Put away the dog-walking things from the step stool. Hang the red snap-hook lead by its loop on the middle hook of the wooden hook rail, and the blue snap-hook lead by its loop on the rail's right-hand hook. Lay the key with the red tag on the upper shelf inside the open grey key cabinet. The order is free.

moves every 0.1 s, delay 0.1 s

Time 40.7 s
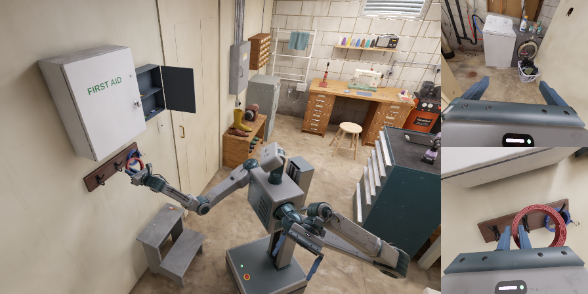C534 R374707499413497549548517586017e474777500 L561687353441538429421488560110e668714375

hold
R491498506
R481498511
R467499517
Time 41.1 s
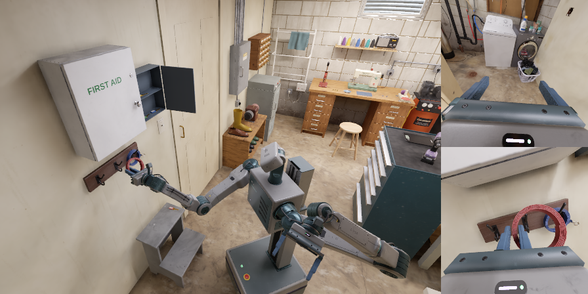C534 R374707499413497549548517586017e474777500 L561687353441538429421488560110e668714375

R458502521
R456508522501499501500
R458513521501499503500
R463518519503499506500
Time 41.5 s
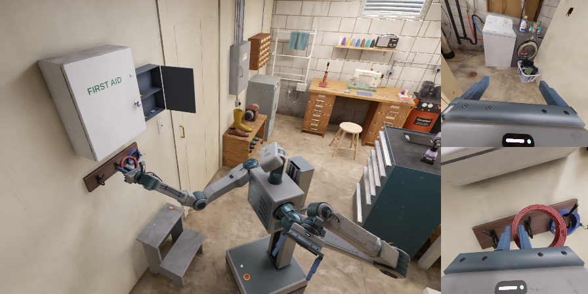C534 R362708505413497549548517586017e469772506 L561687353441538429421488560110e668714375

R468520516504500509500
R474521514505500512500
R480519511506500514500
R485517509507500515500
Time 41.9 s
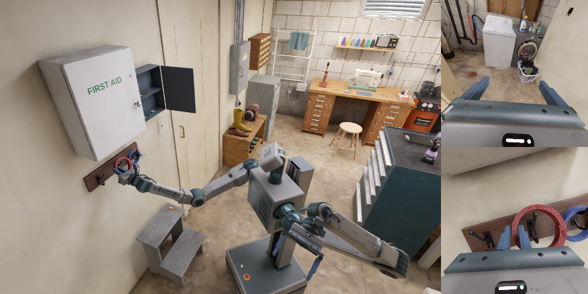C534 R351714510414488549547518587017e466773512 L561687353441538429421488560110e668714375

R489514506507500515500
R492511505507500515500
R494510504507499514500
R495508504506499512500
